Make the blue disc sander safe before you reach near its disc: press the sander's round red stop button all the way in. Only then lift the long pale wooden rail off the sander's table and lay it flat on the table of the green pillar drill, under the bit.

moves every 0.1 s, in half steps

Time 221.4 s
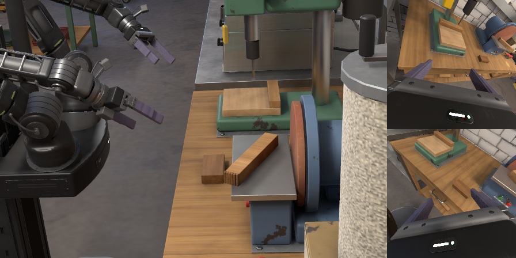C524 R461672646566566534569463438110e334616639 L467671769565558450462468413110e354602765

R500500500500500500460
R511486487502504501460
R527462468505508503460
R541450452507512502460
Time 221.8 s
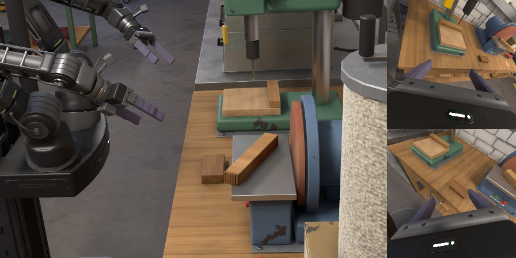C524 R464667642567566533567466434091e336614639 L467671769565558450462468413110e354602765

R550452439509516504460
R556464431510518506460
R559478426509520504460
R559498426511520503460
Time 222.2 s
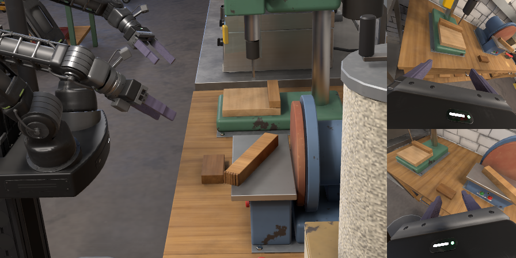C524 R477660626569566529558474423055e349606635 L467672769565557450462468413110e354602765

R559516426511520503460
R560534430511520501460
R555546435509520502460
R550556439509518502467
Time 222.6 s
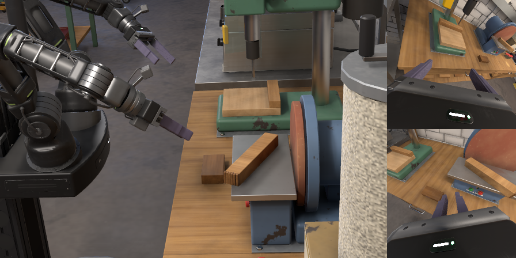C524 R489669611571566525547483414019e366601630 L467671769565558450462468413110e354602765

R546562442508518500500
R545566444508516500500
R542570447509516502500
R542570447507516502500
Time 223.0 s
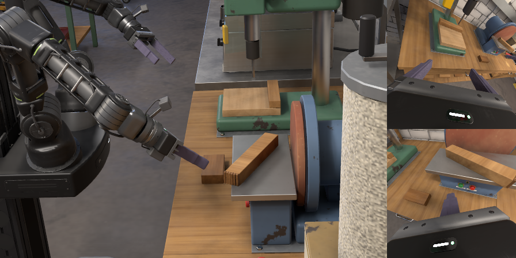C524 R499684598572566522537490408000e388599629 L467671769565558450462468413110e354602765

R542570447506516500500
R540566450508516500500
R537562455508516500500e599534500
R536552465508516500500
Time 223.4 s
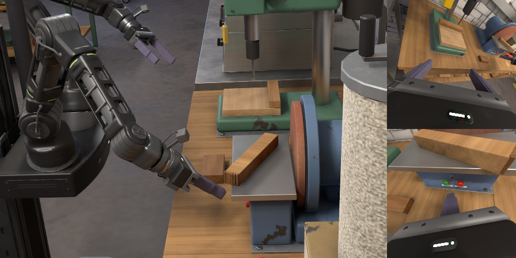C524 R509698588574565518526496404000e414604631 L467672769565558450462468413110e354602765

R533538477508516500500
R519522487506512498500
R507508494
hold
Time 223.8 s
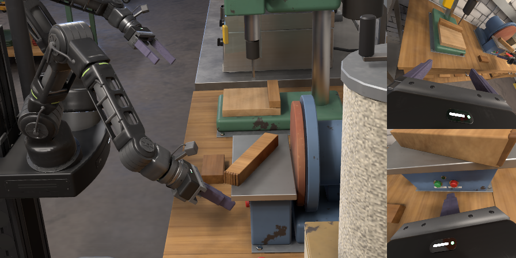C524 R513702585575564515520500402000e422608630 L467672769565558450462468413110e354602765

hold
hold
R499498502
R502498501
R515498500
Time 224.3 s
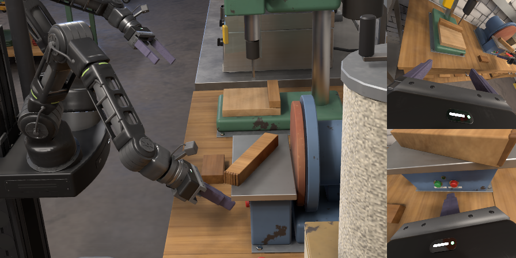C524 R513702585575564515520500402000e422608630 L467672769565558450462468413110e354602765

R526500497
R529500498
R523500500
R516498500500502500500
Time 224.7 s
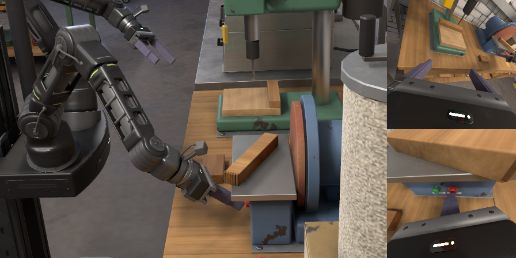C524 R519703584575564515520500402000e426611630 L467672769565558450462468413110e354602765

R513498501
R510498499
R510498499
hold
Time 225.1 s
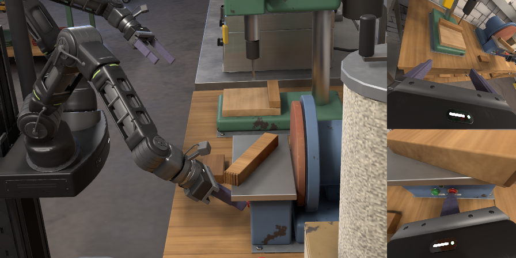C524 R520703584575565515520500402000e427611630 L467671769565558450462468413110e354602765

hold
R478484502494492500500
R445470504490484501522
R424450510486480502500
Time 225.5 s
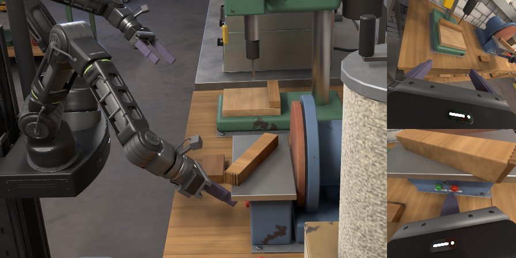C524 R513699585573566517527495404000e422608630 L468672769565558450462468413110e354602765

R420434511484478502540
R433418512486476502540
R447410510486474504540
R466404505485474504540
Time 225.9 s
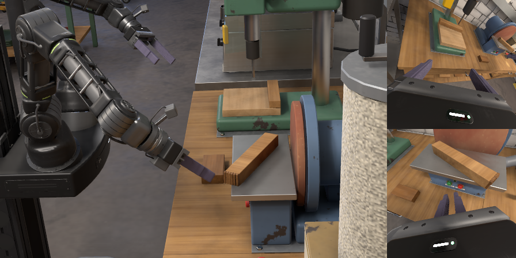C524 R500680587569569522544484412021e403600631 L467672769565558450462468413110e354602765

R487402499484472502540
R516410491484470502540
R543426484482468503535
R564454476484470502500 L502500501
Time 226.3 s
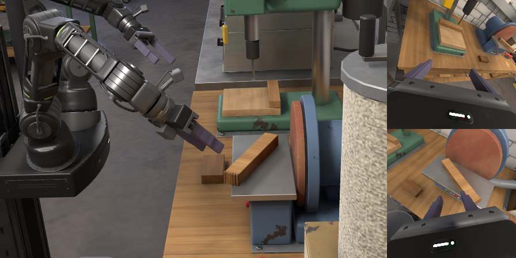C524 R505662584562573527562474426057e407601631 L467672769565558450462468413110e354602765

R573480472487472499500
R564496475489478499500e579562462
R549504481494484500500e534554451
R525500487498492499500e508532461
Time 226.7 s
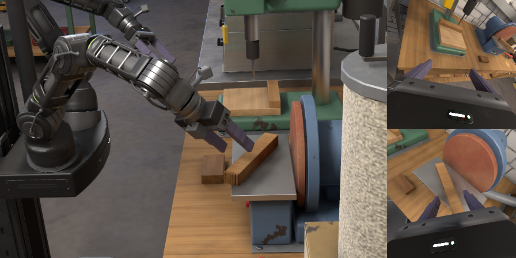C524 R518661579557576531573470438069e425614624 L468672769565558450462468413110e354602765

Re498508486
hold
hold
hold
hold
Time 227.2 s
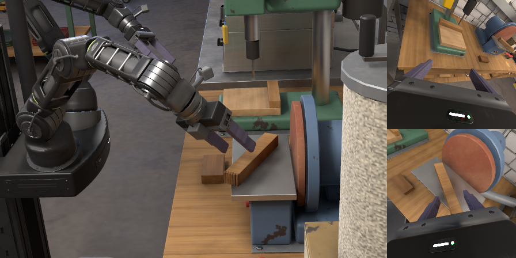C524 R518661578558575531573470438069e425615622 L467672769565558450462468413110e354601765

hold
R499496502
hold
hold
R509518512503500505500e506512492
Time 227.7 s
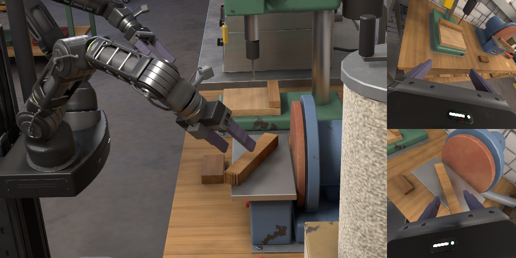C524 R519661579557575532573470438069e425615622 L467672769565558450462468413110e354601765

R520538521505500511494e512524484
R522544519506500513500e515530477
R517536518507500511500e512530476
R512526515506500509500e506526478
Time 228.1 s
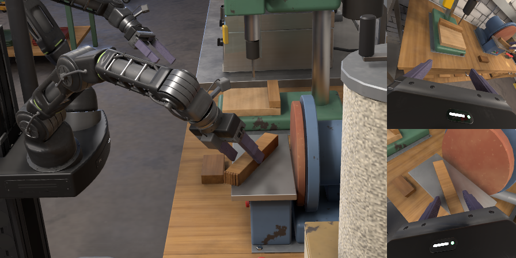C524 R523671583550579536575481437063e428621617 L468672769565558450462468413110e354602765

R509518512503500505500e503522481
R505508505e501512489
hold
R499496502500500500500
R497496503500500500460
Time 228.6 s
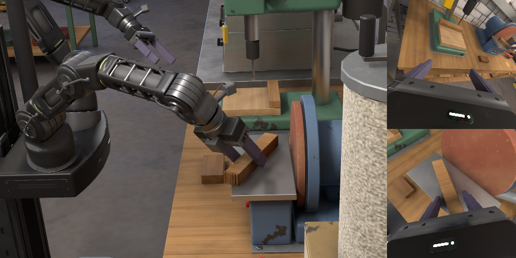C524 R525672584549579537576483437063e428624615 L467672769565558450462468413110e354602765

R498498501500500500460
R498498501500500500460
R498498501500500500460
R499496502500500500460
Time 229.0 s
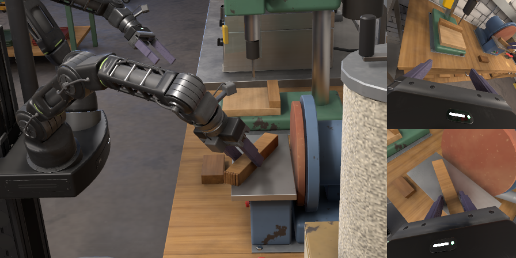C524 R524672584549579537576483437043e428625615 L467672769565558450462468413110e354602765

R499498502500500500460
R499502502500500500490
R498502501500500500490
R498502501500500500490
R498502501500500500490
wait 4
R499498502e494500493
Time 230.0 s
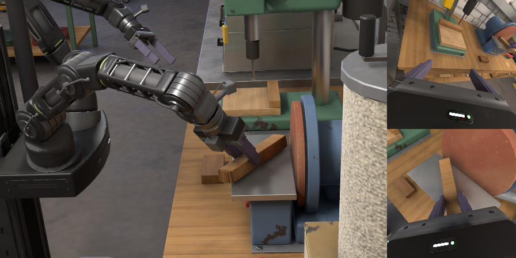C524 R524672584549579537576483437035e428625615 L467672769565558450462468413110e354602765

R499490502e489500489
R500480500497500495500e484490496
R500472506495500491500
R495470536492496488500
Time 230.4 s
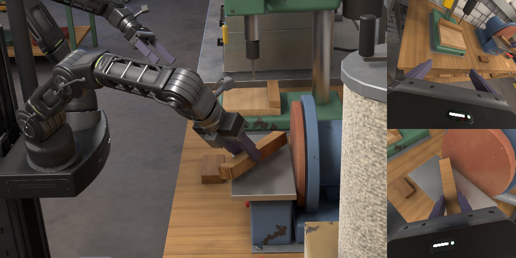C524 R525669584551578536575479437035e425622614 L468672769565558450462468413110e354602765

R490468571491492484500
R490470594494490487500
R493474603498488494500
R498480606500486500500
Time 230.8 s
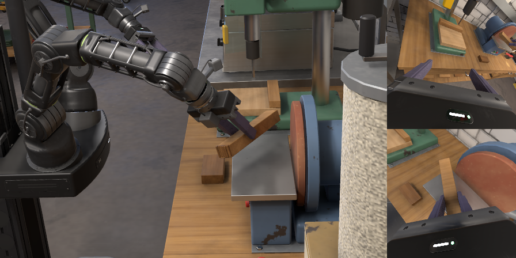C524 R523663603555575536577470444035e413608622 L467672769565558450462468413110e354602765

R500484606502486501500
R500488608503486503500
R502492607503486503500
R504500607503486503500
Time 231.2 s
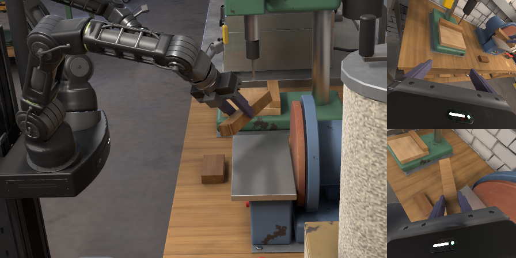C524 R524661627550576542583472452035e411604627 L467672769565558450462468413110e354602765

R504506607503486505500
R503512605505486509500
R505520604506486513500
R509530601506486515500
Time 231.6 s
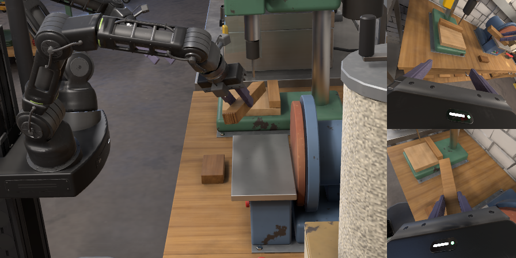C524 R525664650539577550590480461035e415605630 L467672769565558450462468413110e354602765

R512538596507486517500
R512548590505486517500
R511554580503486518500
R511550565504488515500
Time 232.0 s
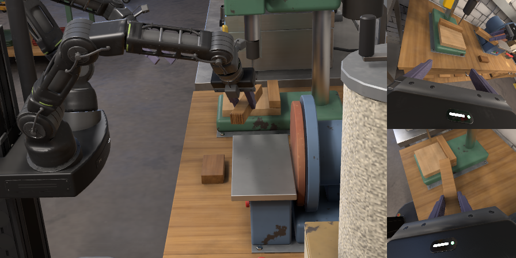C524 R528675671522580556595494471035e429611634 L468672769565558451462468413110e354602765

R507540548503490512500
R501522527502494506500
hold
hold
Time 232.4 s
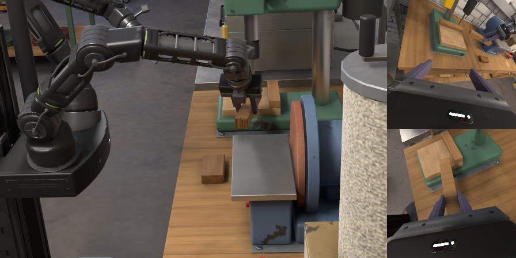C524 R529681677515580558597500475035e435615636 L468672769565558450462468413110e354602765

hold
hold
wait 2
R499496498
hold
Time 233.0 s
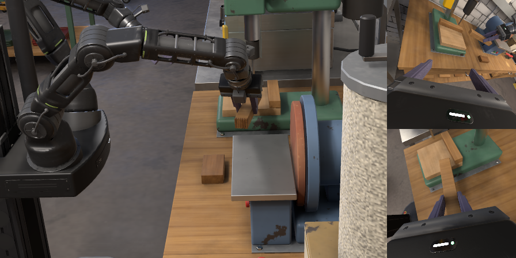C524 R529681677515580558597500475035e435615636 L468672769565558450462468413110e354602765

R498498499
hold
hold
R503502534500496500500
R509506570500492500500
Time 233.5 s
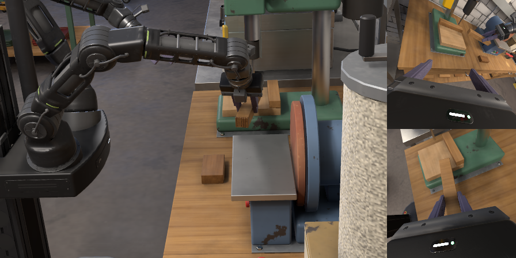C524 R530682682513580558597500477035e436616637 L467672769565558450462468413110e354602765

R512508592500488500500
R514506598500488500500
R514506598499488498500e537528538
R512506592501488498500e535530538
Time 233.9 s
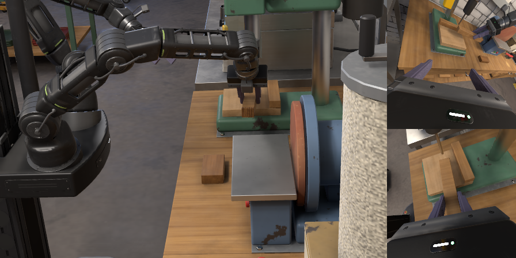C524 R534684703508581558599500487035e445621646 L468672769565558450462468413110e354602765

R510506582502492499500
R510506576502494499500
R510504568501496498500
R510504561501496498500
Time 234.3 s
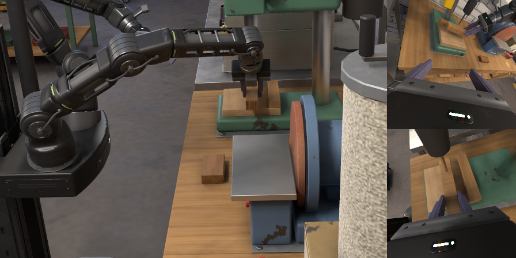C524 R536685720505580559600500492035e451627656 L468672769565558450462468413110e354602765

R508504554500496500500
R506508546
R504514530
R502520514
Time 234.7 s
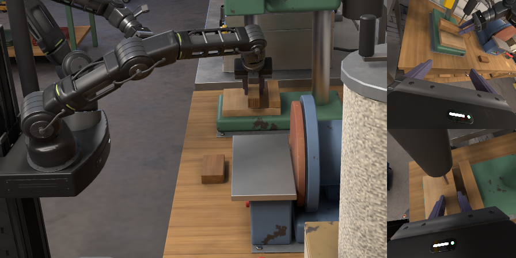C524 R538688729504581559600500493035e454633663 L468672769565558450462468413110e354602765

R499522504
R498518501
R498508499
hold
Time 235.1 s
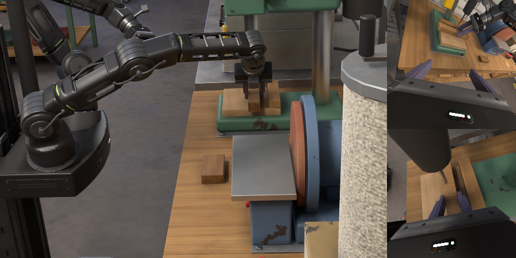C524 R538691729504580559600500493035e455633663 L467672769565558450462468413110e354602765

hold
R498502499500498500517
hold
hold
hold
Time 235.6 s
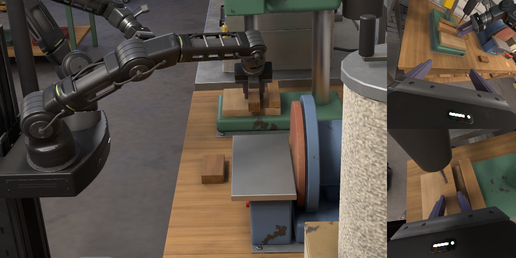C524 R538691729504580560600500494035e455633663 L468672769565558450462468413110e354602765

hold
R499498498
hold
hold
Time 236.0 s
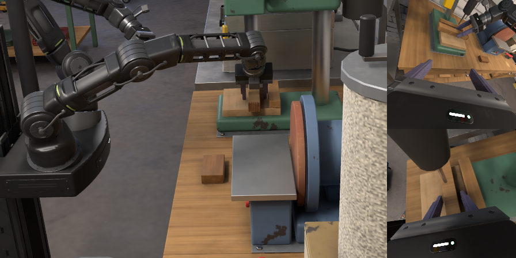C524 R538692729504580559600500494052e455634663 L468672769565558450462468413110e354602765

R496488493
R495472481
R493458465500500500506
R485450452
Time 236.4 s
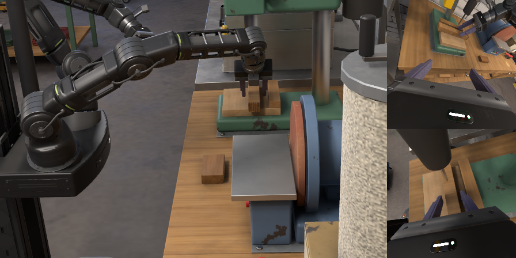C524 R537687725504580559600500494052e454631661 L468672769565558450462468413110e354602765

R473456445500504500527
R460474444500512500500
R454486446500520500537
R457490447500528500500
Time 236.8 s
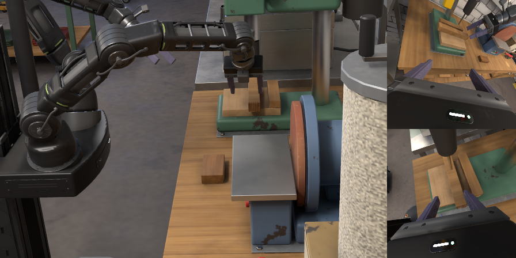C524 R530680713510580559599500485076e443618650 L467672769565558450462468413110e354602765

R462490452500530500534
R465492456501530502500
R473494468499522502500
R486496485
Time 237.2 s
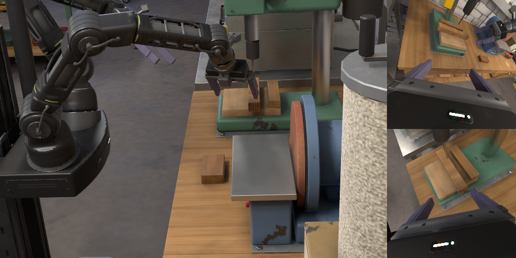C524 R523679704522580556593500464110e429607643 L467672769565558450462468413110e354602765

R496498499500502500500
R500500500500500500500
hold
R498498501
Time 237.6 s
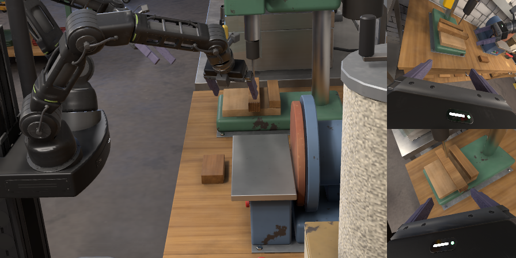C524 R523679703522580555593500463110e428607643 L468672769565558450462468413110e354602765

hold
hold
hold
hold
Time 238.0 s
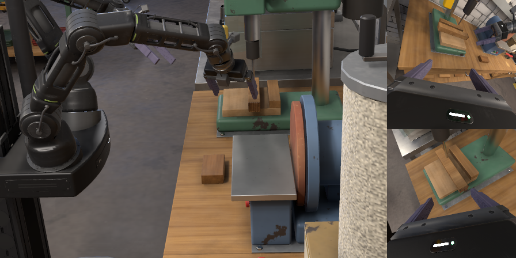C524 R523679703522580555593500463110e428607643 L467672769565558450462468413110e354602765

hold
hold
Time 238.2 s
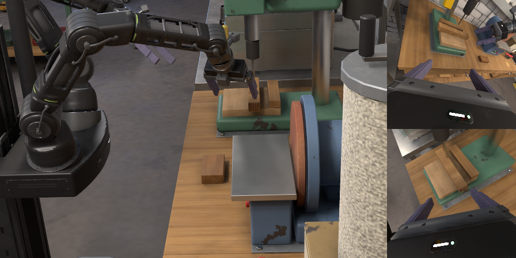C524 R523679703522580555593500463110e428607643 L467672769565558450462468413110e354602765

hold
hold
hold
hold
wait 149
done
